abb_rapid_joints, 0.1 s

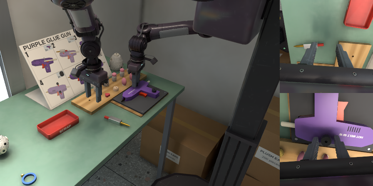R joints 23 11 -38 67 -67 -65 85, 442 -73 54, -1 0 -100, -24 97 0, 34. L joints 85 46 -124 98 -54 -8 50, 427 244 144, 0 0 -100, 100 0 0, 42. Torso joints 927. Base. Camera -154 832 705, 44 -71 -55, -82 -56 6
T_ROB_R: MoveAbsJ [23.5,11.2,-38.2,67.0,-67.1,-65.0,84.6], vmax, fine, tool0;
T_ROB_R: g_MoveTo 33.6;
T_ROB_L: MoveAbsJ [85.3,46.3,-123.5,98.4,-53.6,-8.2,50.4], vmax, fine, tool0;
T_ROB_L: g_MoveTo 42.4;
Set_torso [926.6];
Set_base [0.0,0.0,0.0];

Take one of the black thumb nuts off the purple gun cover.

T_ROB_R: MoveAbsJ [18.0,8.1,-30.5,69.2,-60.4,-72.3,102.0], vmax, fine, tool0;
Set_base [0.1,-0.1,0.0];
